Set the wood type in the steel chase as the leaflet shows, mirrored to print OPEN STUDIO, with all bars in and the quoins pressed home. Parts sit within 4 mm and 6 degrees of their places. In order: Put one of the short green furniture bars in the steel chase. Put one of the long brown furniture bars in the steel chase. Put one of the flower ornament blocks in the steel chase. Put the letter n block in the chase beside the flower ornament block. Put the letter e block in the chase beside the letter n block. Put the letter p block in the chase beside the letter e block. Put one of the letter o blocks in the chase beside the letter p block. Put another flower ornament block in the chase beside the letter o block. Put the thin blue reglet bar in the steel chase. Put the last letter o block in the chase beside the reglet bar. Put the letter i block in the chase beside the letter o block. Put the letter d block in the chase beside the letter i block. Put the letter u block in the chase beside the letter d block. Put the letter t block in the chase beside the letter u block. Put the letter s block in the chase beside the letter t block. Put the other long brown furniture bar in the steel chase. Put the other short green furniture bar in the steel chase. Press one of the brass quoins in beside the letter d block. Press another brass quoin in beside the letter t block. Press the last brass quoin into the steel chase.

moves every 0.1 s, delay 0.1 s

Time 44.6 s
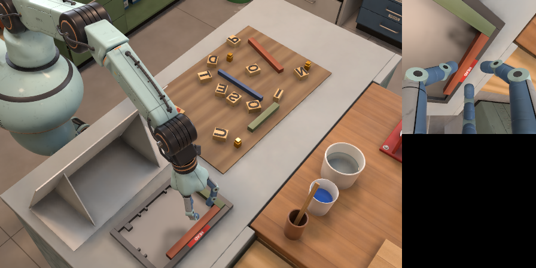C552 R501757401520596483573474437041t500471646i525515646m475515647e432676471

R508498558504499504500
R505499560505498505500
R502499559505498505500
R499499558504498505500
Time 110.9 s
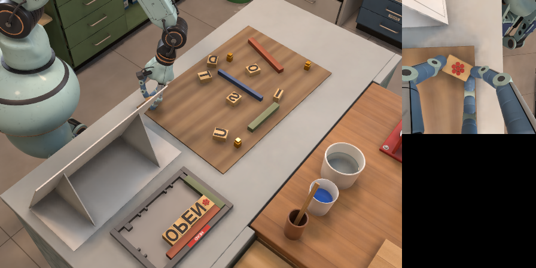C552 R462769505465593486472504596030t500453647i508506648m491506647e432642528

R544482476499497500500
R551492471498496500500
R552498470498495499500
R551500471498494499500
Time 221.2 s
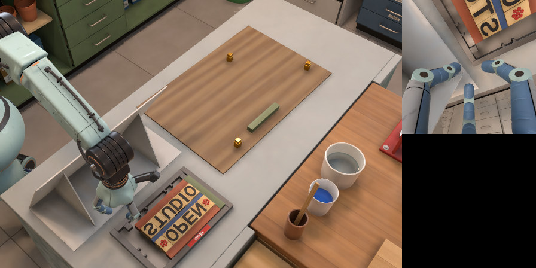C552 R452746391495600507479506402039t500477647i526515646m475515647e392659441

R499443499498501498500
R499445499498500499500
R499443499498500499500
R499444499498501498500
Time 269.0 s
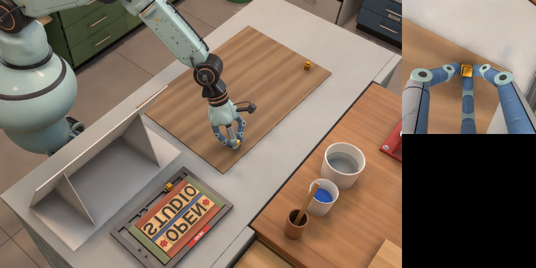C552 R527772458532589467429500430014t500477648i509507647m491506647e443667510

Rt500502500i493495495m501500500
Rt500501497i501490500m501491499
hold
Rt500501496i512498506m501490498
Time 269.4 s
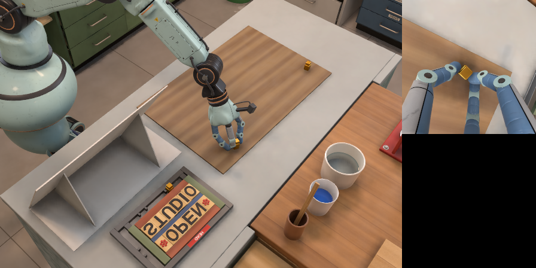C552 R527772458532589467429500430016t500476650i500506642m491515649e443667510

Rt500504494i516499506
Rt500506493i518500506
Rt500508493i513499503
Rt500506497i502499499
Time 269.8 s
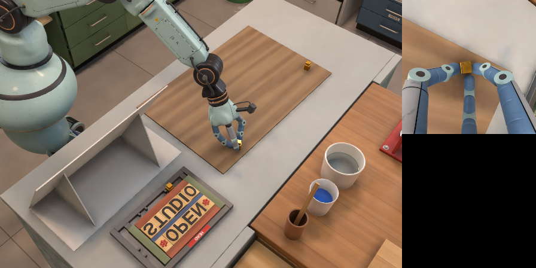C552 R527772458532589467429500430018t500478644i517505650m491506647e443667510

Rt500500503i491500496
Rt500496506i488501496
Rt500495507i480500494
Rt500495506i479499492
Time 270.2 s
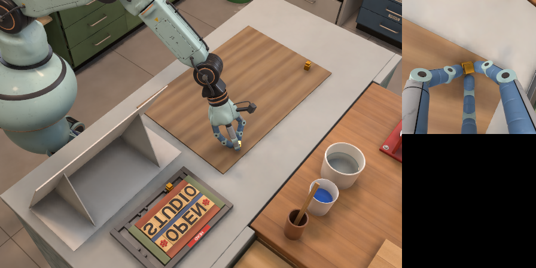C552 R527772458532589467429500430016t500480644i516506649m491505647e443667510

Rt500495505i480498491
Ri486494491
Rt500501499i500496500
Rt500503496i508498503
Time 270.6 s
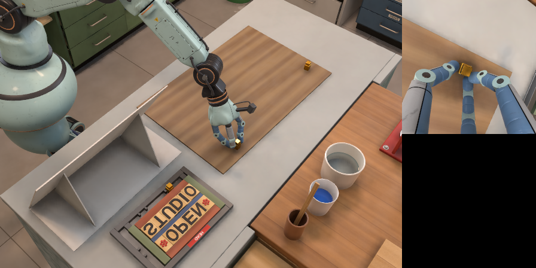C552 R527772458532589467429500430015t500473651i498507643m488505648e443667510

Rt500504495i510499504
Rt500504494i509499503
R500495501t500506493i510498503
R498479502t500508493i510496502
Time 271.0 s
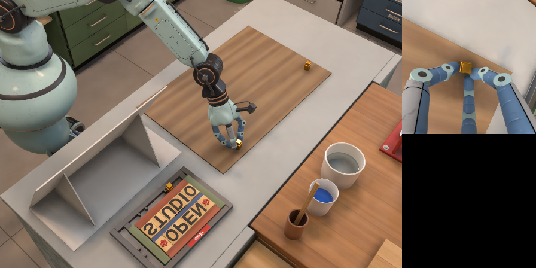C552 R527772458532589467429500430014t500475647i507506646m491505647e443667510

R493468505t500509496i508495501
R480472513501501500500t500505501i500496499
R472486518t500497505i495501499
R478502514501500501500t500494505i493503498
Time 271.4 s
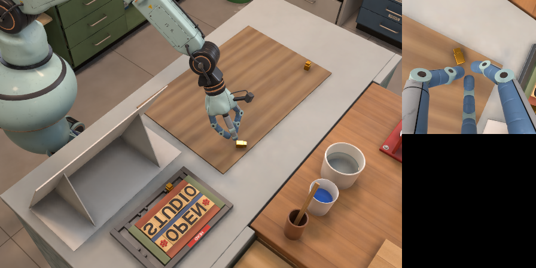C552 R523762461532589467428500430012t500484641i517502648m491505647e438657513

R490507507i494503499
Rt500497502
hold
hold
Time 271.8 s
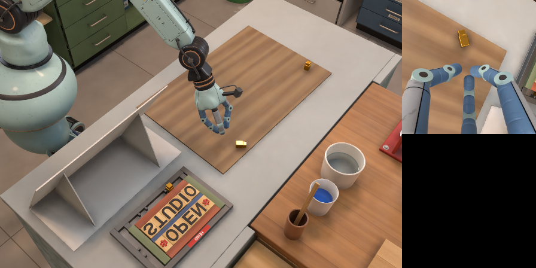C552 R517763465532589468428500430012t500478646i509505647m491505647e436653515

R496481492501498501500
R492465482502496503500
R485469467504494504500
R478482453505493505500
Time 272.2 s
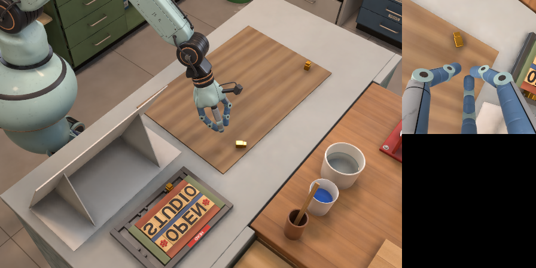C552 R515755461531590470430500428013t500477647i509505647m491505647e433650513

R475492446506491507500
R473498446506490508500
R471501448506490508500
R468502449506489508500
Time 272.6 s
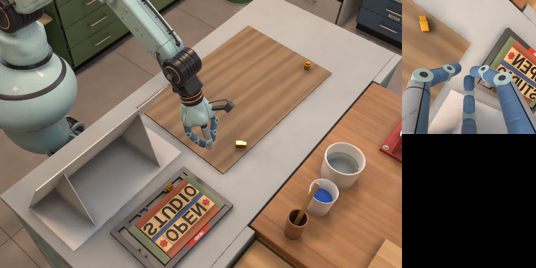C552 R505750440525595481440500420013t500477647i509505647m491505647e428651499

R467502450505489509500
R464501450505489509500
R462501452504489509500
R461501454504490509500
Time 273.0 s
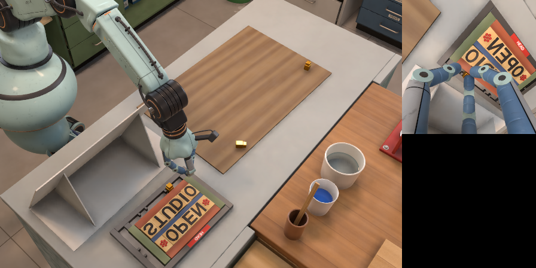C552 R490750418515599493455500411013t500477647i509505647m491505647e425661482

R461502458503492508500
R461503460502493507500
R468505468501494505500
R476508477501496503500
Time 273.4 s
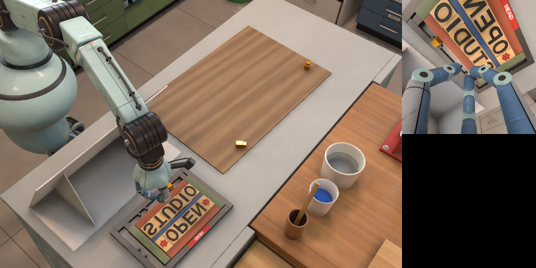C552 R473751399503600499467500405013t500477647i509505647m491505647e420674468

R488506488
R496502496500500501500
hold
hold
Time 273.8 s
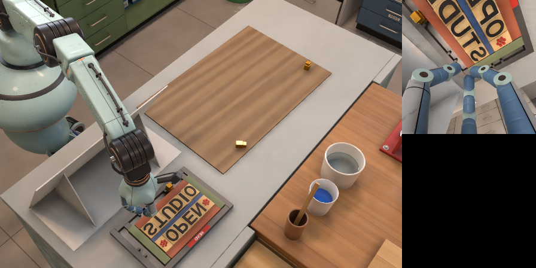C552 R466753392501600500471500404013t500477647i509505647m491505647e417680463

Rt500489500i498499500m502499500
Rt500483500
hold
hold
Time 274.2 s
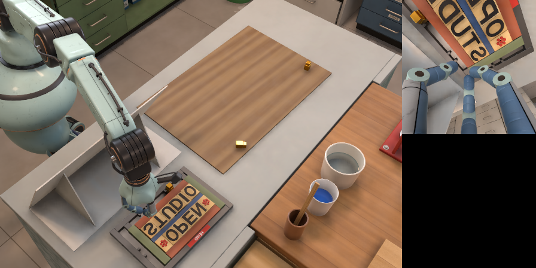C552 R466753392500600500471500404017t500468647i508505647m492505647e417680463

hold
hold
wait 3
B504499503
B514497511
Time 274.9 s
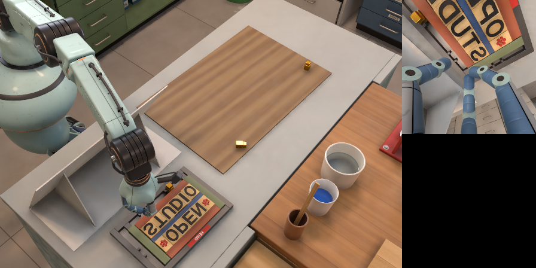C552 R466753392500600500471500404022t500461647i507504647m493504647e417680463

B528494523
B541491534
B552489543
B557489547
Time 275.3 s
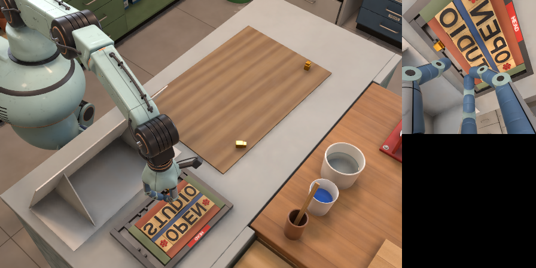C552 R483753406501600500477500403022t500461647i507504647m493504647e430680474

B557489547
B553490544
B545491537
B532493527
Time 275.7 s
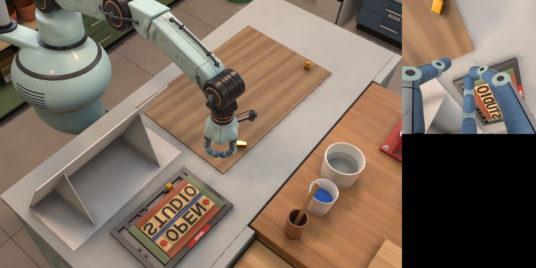C552 R519753441500600500490500400022t500461647i507504647m493504647e457680501

B518496515
hold
hold
hold
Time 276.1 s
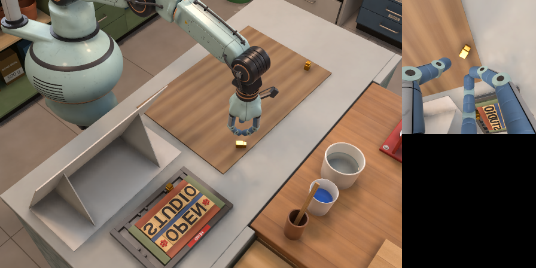C552 R532753456500600500496500400022t500461647i507504647m493504647e466680512

hold
hold
hold
hold
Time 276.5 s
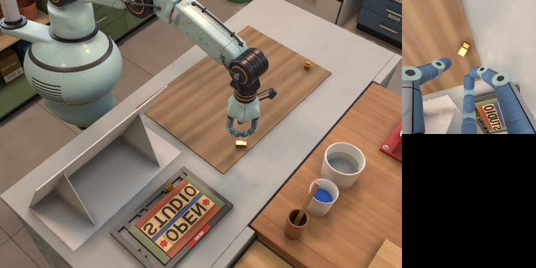C552 R531753455500600500496500400022t500461647i507504647m493504647e465680512

R501515500
R503527500500499500500
R503522500
hold
